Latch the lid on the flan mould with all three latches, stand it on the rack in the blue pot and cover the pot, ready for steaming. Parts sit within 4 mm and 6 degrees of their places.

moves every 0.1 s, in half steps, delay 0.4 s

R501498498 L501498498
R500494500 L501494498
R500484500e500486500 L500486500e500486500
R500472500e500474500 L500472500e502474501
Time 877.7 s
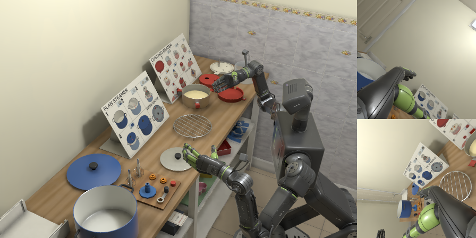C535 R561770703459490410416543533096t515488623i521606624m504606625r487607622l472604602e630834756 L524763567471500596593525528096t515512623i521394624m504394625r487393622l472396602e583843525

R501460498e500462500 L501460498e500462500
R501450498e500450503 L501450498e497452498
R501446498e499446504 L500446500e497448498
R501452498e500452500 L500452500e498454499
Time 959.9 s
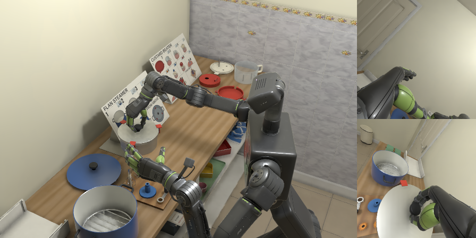C535 R459776618500600499416500445016t515528624i524563625m506555625r490543556l478542551e526772672 L476727520476500597594524523096t515512623i521394624m504394625r487393622l472396602e533807475

B502503505
B502504505
B502504505
B502504505
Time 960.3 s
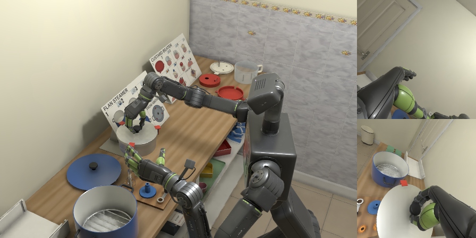C535 R458776616500600499417500444016t515528624i524563625m506555625r490543556l478542551e524772670 L476727518475500597594524524096t515512623i521394624m504394625r487393622l472396602e533807473

B502504506
Rt503520494i498488497m499492496 B502505506
B502505506
B502505506
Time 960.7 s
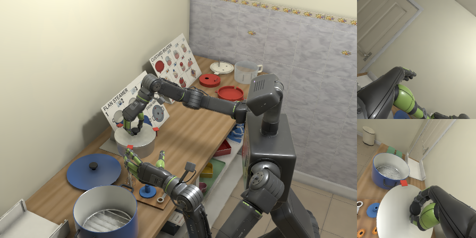C535 R456776612500600499418500443016t515528624i524563625m506555625r490543556l478542551e522772667 L476727514473500596593524526096t515512623i521394624m504394625r487393622l472396602e534807471

B502505506
B503505506
B503505506
B503505506
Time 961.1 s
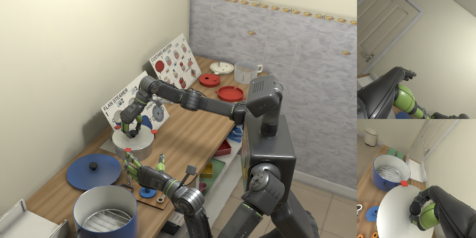C535 R455776607500600499419500442016t516528624i523564625m505555625r490543556l478542551e519772664 L476727510472500596593524527096t515512623i521394624m504394625r487393622l472396602e535807468

B502505506
B502505506
B502505506
B502505506
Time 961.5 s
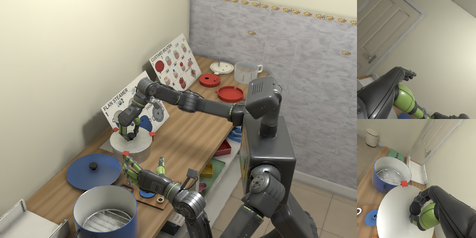C535 R453776603500600499420500440016t516528624i523564625m505555625r490543556l478542551e516772660 L476727506470500595592524529096t515512623i521394624m504394625r487393622l472396602e535807465

B502504506
B503504506
Rt501520494 B503504506
B502505505
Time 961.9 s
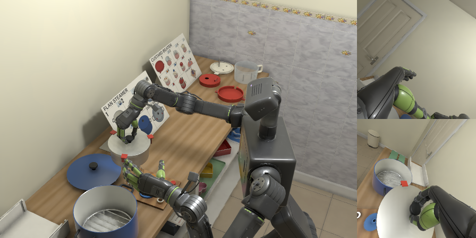C535 R451776598500600499421500439016t516528624i523564625m505555625r490543556l478542551e514772657 L476727502468500595592524531096t515512623i521394624m504394625r487393622l472396602e536807462

B502504505
B502504505
B502503505
B501503504
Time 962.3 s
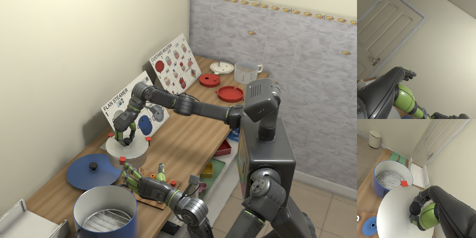C535 R449776594500600499422500437016t516528624i523564625m505555625r490543556l478542551e511772654 L476727498467500594591524532096t515512623i521394624m504394625r487393622l472396602e537807459

B501503504
B501503503
B501503503
B501502503
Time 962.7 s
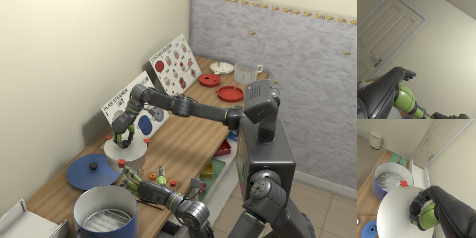C535 R448776590500600499423500436016t515528624i524563625m505555625r490543556l478542551e509772651 L477727494465500594591524534096t515512623i521394624m504394625r487393622l472396602e538807456

B501502503
hold
B501501501
hold
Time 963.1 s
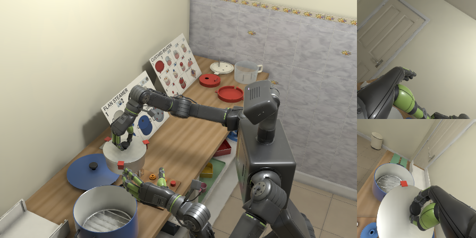C535 R448776587500600499424500435016t515528624i524563625m505555625r490543556l478542551e508772649 L477727492464500593591524535096t515512623i521394624m504394625r487393622l472396602e538807454

hold
B501502502
B504509512
B510522527
